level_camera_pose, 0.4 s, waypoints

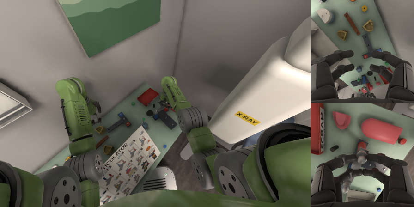R 84 751 491, 0 100 0, 92 0 -39, 18, tips 18 -17 130, 18 16 130, -18 7 126, -18 -7 126. L -339 595 308, 0 100 1, -27 0 96, 37, tips 18 26 130, 18 -26 131, -18 -26 130, -18 26 130. Base. Head -7 56. Camera 1658, 0 83 56, 100 0 0
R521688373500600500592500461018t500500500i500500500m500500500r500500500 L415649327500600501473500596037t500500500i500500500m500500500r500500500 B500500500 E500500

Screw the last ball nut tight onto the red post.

R520688373500600500581500442003t500509495i500488494m500499499r500501500 L415649327500600501473500596036t500499499i500501499m500501500
